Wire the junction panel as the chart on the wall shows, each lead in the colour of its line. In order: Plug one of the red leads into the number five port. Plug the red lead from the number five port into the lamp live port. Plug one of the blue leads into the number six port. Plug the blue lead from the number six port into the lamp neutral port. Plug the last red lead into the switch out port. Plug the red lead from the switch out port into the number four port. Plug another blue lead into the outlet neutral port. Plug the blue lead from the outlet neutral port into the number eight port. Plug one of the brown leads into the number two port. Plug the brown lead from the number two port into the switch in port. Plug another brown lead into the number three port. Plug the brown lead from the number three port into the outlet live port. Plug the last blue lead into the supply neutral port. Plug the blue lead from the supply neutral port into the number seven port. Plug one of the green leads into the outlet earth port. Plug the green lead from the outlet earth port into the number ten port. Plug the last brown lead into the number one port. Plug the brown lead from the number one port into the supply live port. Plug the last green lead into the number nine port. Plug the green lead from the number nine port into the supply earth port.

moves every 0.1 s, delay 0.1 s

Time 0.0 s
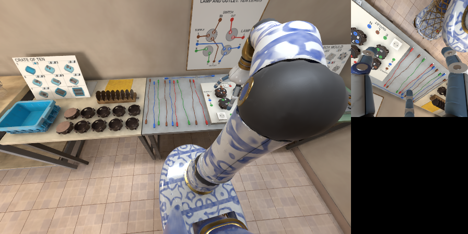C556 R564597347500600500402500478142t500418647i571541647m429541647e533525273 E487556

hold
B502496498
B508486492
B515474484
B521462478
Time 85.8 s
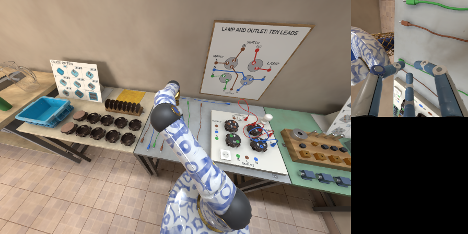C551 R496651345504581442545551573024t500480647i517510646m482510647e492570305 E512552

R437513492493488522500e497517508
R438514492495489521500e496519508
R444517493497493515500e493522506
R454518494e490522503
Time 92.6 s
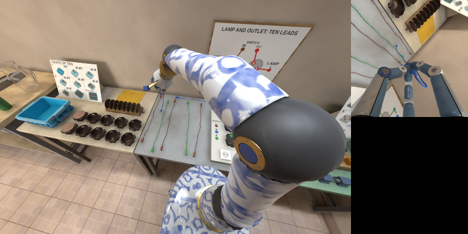C552 R481589369469582548486446583003t500496643i511503646m488504646e532528264 E512552

R558499471488494491500
R558499471487494491500
R556499471487494492500
R556499471487494492500
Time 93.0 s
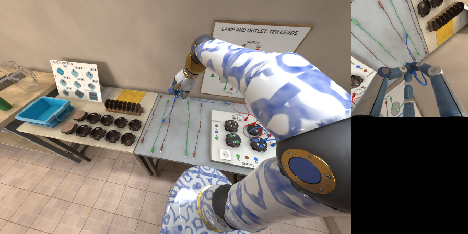C551 R506588356476591532473462588003t500496643i511503646m488504646e542526258 E512552

R557499471487494492500
R557499472487494493500e510500497
R557499472487494493500
R557499471486493493500
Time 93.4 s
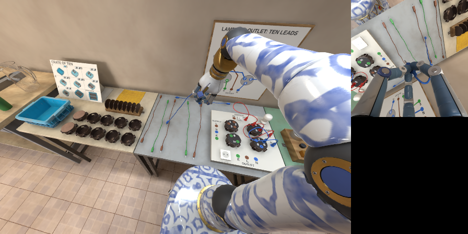C551 R531588344483597515462480590003t500496643i511503646m488504646e548526253 E512552

R557499471486493493500
R557502472487493494500
R557508473490494496500
R555516473495494499500
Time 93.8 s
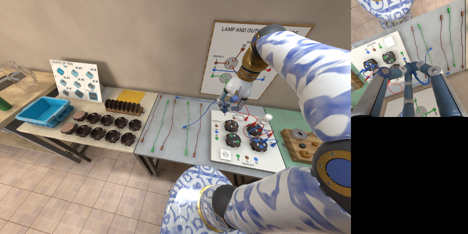C552 R556588331490599496451499587003t500496643i511503646m488504646e549527253 E512552

R552527474503494504500
R549537476511493508500e522503475
R545543479515493509500e523504477
R542547481516494510500e520505486
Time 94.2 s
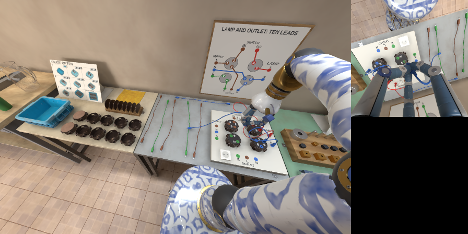C552 R578599320485599499444492582003t500496643i511503646m488504646e554527247 E512552

R541547482517494509500e529508486
R542547482517494508500
R543548482517495508500
R541550482517495508500
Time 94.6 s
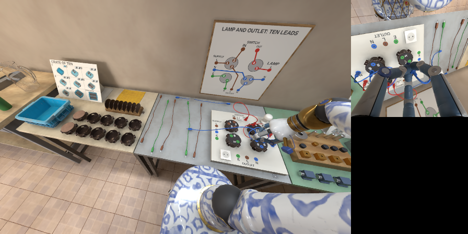C552 R596619313470593521439464571003t500496643i511503646m488504646e570532239 E512552

R539550483518495508500e562551462
R536550484516496506500
R528548488509498503500
R519542491
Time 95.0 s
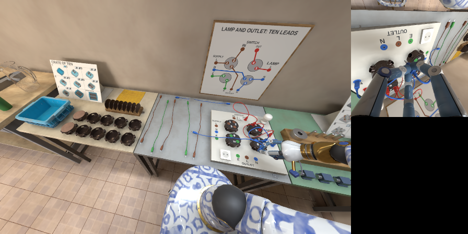C551 R612640306456580540441440554003t500496643i511503646m488504646e597553223 E512552

R511531496
R505520498
R501510499
hold
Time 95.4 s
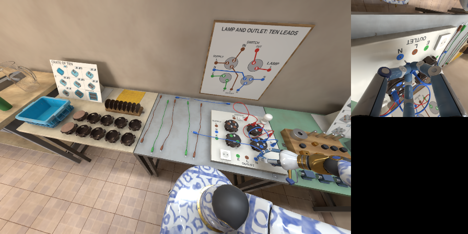C551 R618654304455579543441438552003t500496643i511503646m488504646e606564221 E512552

R500500500
hold
hold
R503501500500499500500
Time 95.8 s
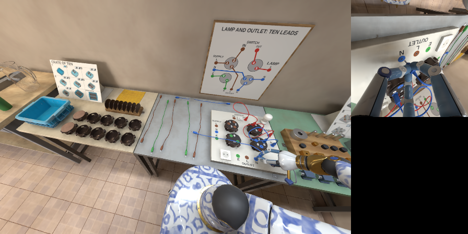C551 R618655304456579542441439552003t500496643i511503646m488504646e606564221 E512552

R505502500500499501500
R503503500
R501504500500500501500t500509495i476490484e503502503
R500505500
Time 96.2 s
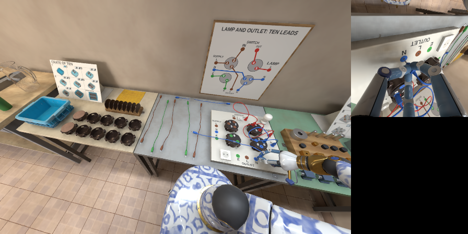C551 R619656304454578542441438552003t500496643i511503646m488504646e607565221 E512552

R500507500
R499508500
R499508501i477490484m523490485
R499506501
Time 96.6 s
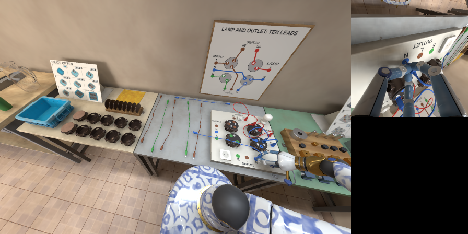C551 R619659304454578542441438552003t500496643i511504646m488504646e608567222 E512552

hold
Rt500507496i478490485
hold
Rt500510494i474488481m526488482
R500503501t500515490i469485475m531485476
R500504501i468484474m532485475
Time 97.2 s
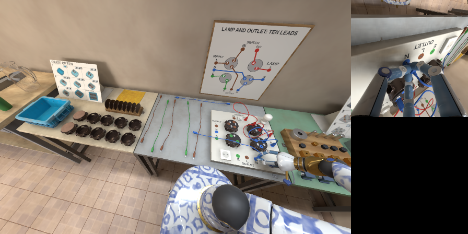C551 R619660304454578542441438552003t500496643i511504646m488504646e609567222 E512552

R499505501
R499505501
R499506501
R499508501
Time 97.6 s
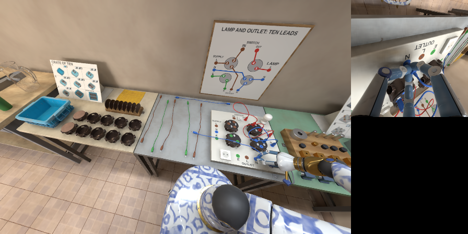C551 R619660304454578542441438552002t500497642i511504646m488504646e609568222 E512552

R498509502
R498507502
Rt500515489i469484475m531484475
hold
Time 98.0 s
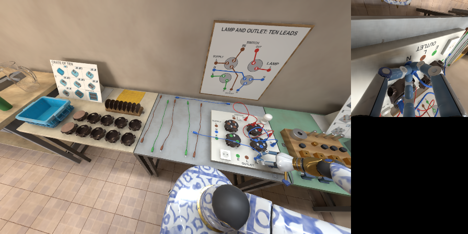C551 R619662304454578542441438552002t500498642i511504646m489505646e610569222 E512552

hold
R498504502t500507496i483491490m517491490
R498503502t500500501i499500500m501500500
R498502502t500499500i500501500m499501500
R498501502t500498500i501501500m499501500
R498500502t500497500i501501499m499501499
R499499501t500496501i501502500m498502500
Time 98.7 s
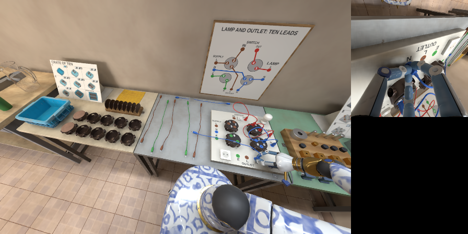C551 R619662304454578542441438552005t500497641i513504646m486505646e609569222 E512552

R501497500t500488503i504505500m495505500
R503493498t500484505i505506501
R507486494i503504500m498503500
R511479491t500494502
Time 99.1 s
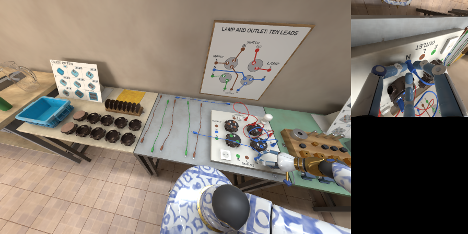C552 R620660303454578542441438552021t500483645i517509646m482509646e609568221 E512552

R510471491t500499501m501500501e489486498
R508463493e486482499
R507456495e485481499
R509453494e485482499
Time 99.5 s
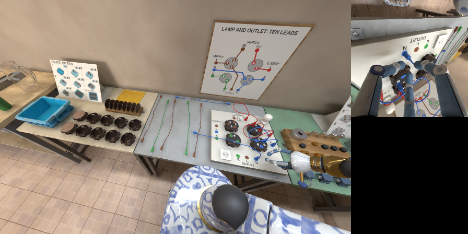C552 R624646300455579542441438552024t500480646i517510646m483510647e604562220 E512552

R508451494e485483500
R507449495e485484502
R507449495e487486503
R507450495e488488504
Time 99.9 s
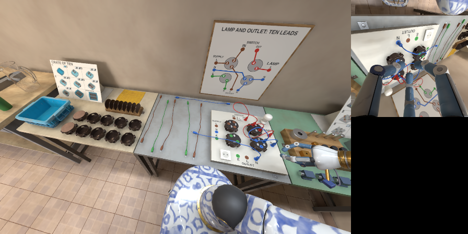C551 R627624297455579542441439552024t500481647i518510646m483509647e597554220 E512552

R506450496e490489505
R505451497e492491506
R504459497e495493506
R503471498
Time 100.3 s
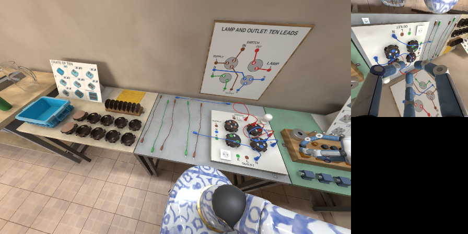C551 R629603295455579542441438552024t500481647i518510646m483509647e592548222 E512552

R502485499
hold
hold
hold
R500499500
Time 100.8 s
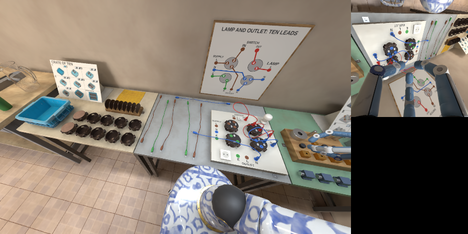C551 R630598294454578542441438552024t500481647i518510646m483509647e591547224 E512552

R500497499500502500500
R500492497499504499500
R500486494499507498500e488494494
R499480492498510497500e484493490
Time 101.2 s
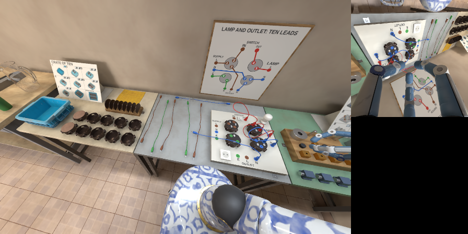C551 R630595294457579543443439555024t500481647i518510646m483509647e589546223 E512552

R498475490497513497500e479490490
R497472490496516497500e474488492
R495469490496518497500e470487493
R493468490495520496500e466486496
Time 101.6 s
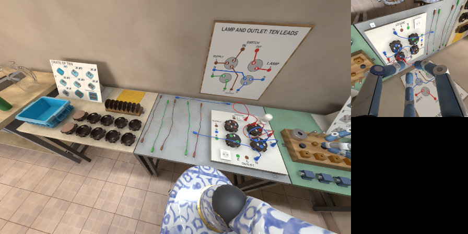C551 R629584290470583547453445569024t500481647i518510646m483509647e580542219 E512552

R491468492494522496500e463485500
R489470495493524497500e463485505
R488474498492525498500e463485510
R488479501492526499500
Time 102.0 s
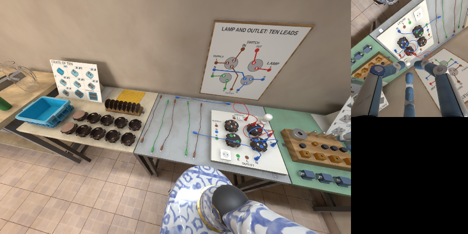C551 R626571287492589545477454586024t500481647i518510646m483509647e564535220 E512552

R489485505492527500500
R491492508491528501500e472488526
R494500511491528501500e476489531
R498507513491528502500e482491535
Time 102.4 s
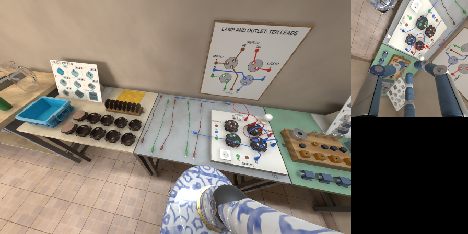C551 R622566289508594533515466593024t500481647i518510646m483509647e550530228 E512552

R502514513492528504500e490494535
R505520511492528505500e497496534
R507524509493527505500e502497531
R509527508494526505500e507499528
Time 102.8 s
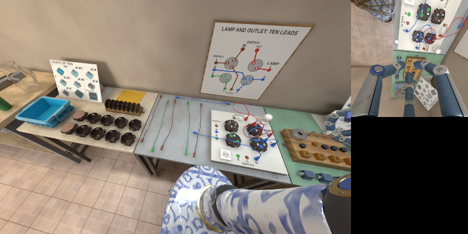C551 R623573294513598516554479581024t500481647i518510646m483509647e545527243 E512552

R510528505494523505500e511500524
R509529503495522506500
R508528501497520506500
R508526499497518505500
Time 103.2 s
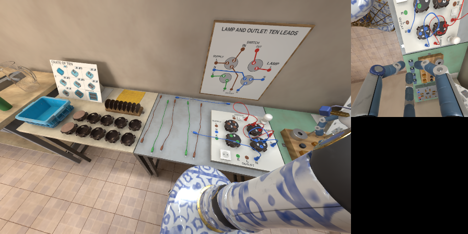C552 R627586295508600505580491559024t500481647i518510646m483509647e549527253 E512552

R507522499498515504500e514502508
R505519499498513504500e513502504
R504515497499511503500e510502502
R502511499500507502500
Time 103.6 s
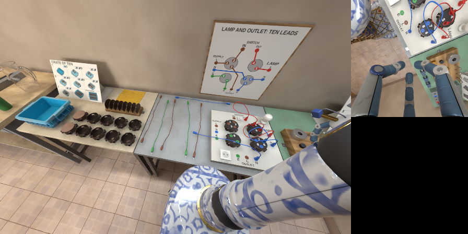C551 R630596295501600500592499540024t500481647i518510646m483509647e555528258 E512552

R501506499500503501500
hold
R500500500500500500500
hold
hold
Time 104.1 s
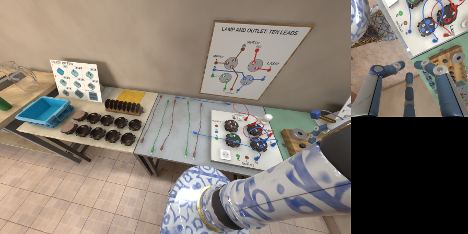C551 R630598294500600500594500535024t500481647i518510646m483509647e557528258 E512552

R493505504501502502500
R485511510501505504500
R476517516502507506500
R469522521503508508500
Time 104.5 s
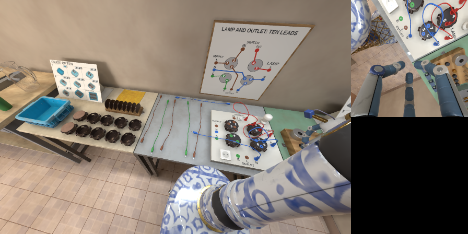C551 R626601297496600501595503531024t500481647i518510646m483509647e557528258 E512552

R462527525503510509500
R458529527503512511500
R456530528503512512500
R457531528503511512500
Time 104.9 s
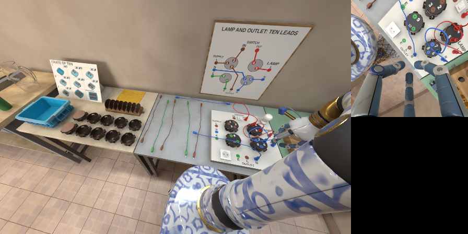C552 R608613308482598507597516516024t500481647i517510646m483509647e555528259 E512552

R458531528502511512500
R457531528502512512500
R456531528501512512500
R457530528501511512500
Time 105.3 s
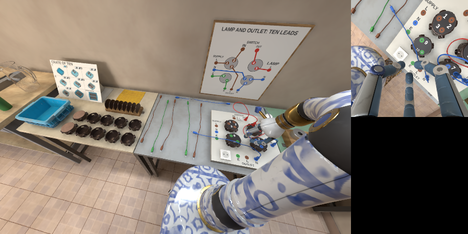C552 R589627321468594513594533500024t500481647i517510646m483509647e557528263 E512552

R457531528501511513500
R457531528501511513500
R458531528500510513500e519510521
R458531528499510513500
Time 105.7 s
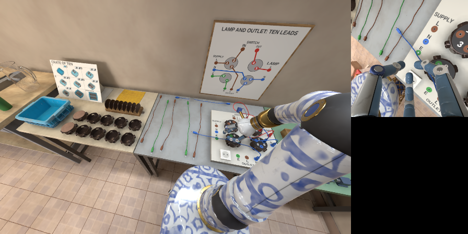C551 R570640333453586519585550485024t500481647i517510646m483509647e562531271 E512552

R459532528499510513500
R459532527499510512500
R464532523500508509500
R471530518500505506500
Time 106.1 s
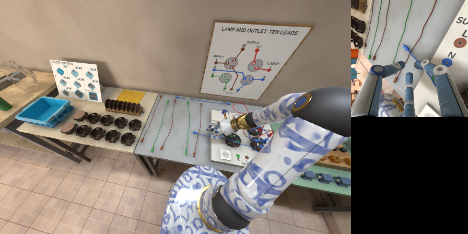C552 R552653345441577524572564472024t500481647i517510646m483509647e571538283 E512552

R482525512
R492519506
R498511502
R500505501
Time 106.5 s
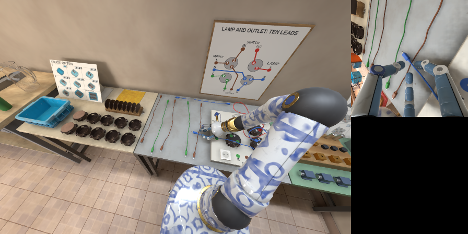C552 R545663349438575525568567470024t500481647i517510646m483509647e576546292 E512552

hold
hold
hold
R483500505498503494500
R468502511496505489500
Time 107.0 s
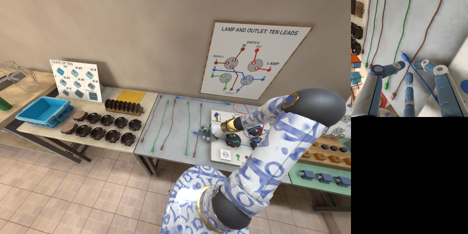C551 R545664350439575526568567470024t500481647i517510646m483509647e577546293 E512552

R470507510496504491500
R484513506
R494512503
R498508501
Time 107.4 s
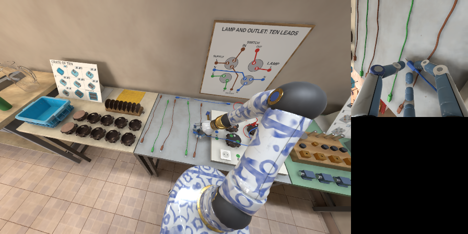C552 R534667353448582525573557463024t500481647i517510646m483509647e569545297 E512552

R500504500
hold
hold
hold
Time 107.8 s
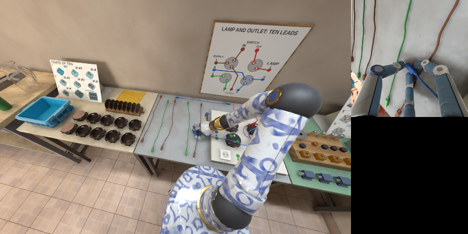C552 R534670354448582525573557464024t500481647i517510646m483509647e570547299 E512552

R500501499502500504500t500505500i496498500m505498500
R501502499503500507500i491495500
Rt500505500m505498500
Rt500505500i496498500m505497500
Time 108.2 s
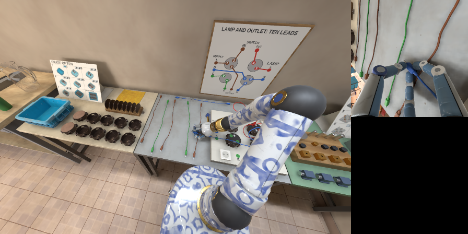C551 R534670353444578527570563465015t500485647i513507647m486507647e574549298 E512552

R499500500501500500500t500501500m503499499
Rt500505497i492496495m509496495
Rt500510494i483491490m517492489
Rt500516490i476487483m524488483
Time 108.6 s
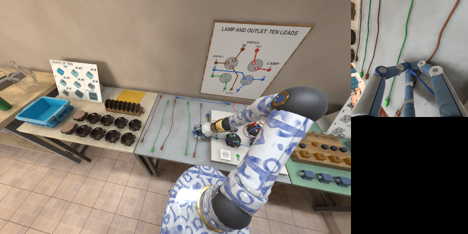C551 R534670353443578528570563466010t500489645i512505647m488505647e575549298 E512552

R500498500t500515491i475488482m525488482
R500497500t500513492i475489482
R500497500t500512493i475489482m525489482
R500496500
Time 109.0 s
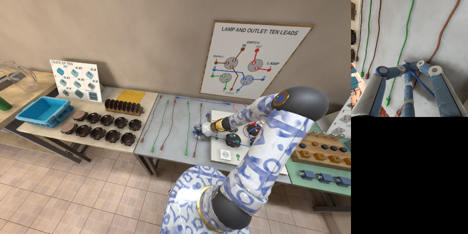C551 R534669353444578528570563466005t500493643i511504646m488504645e575549298 E512552

R500492500i474490482
R501486500m526490482
R505476499499499498500
R511467497498499494500
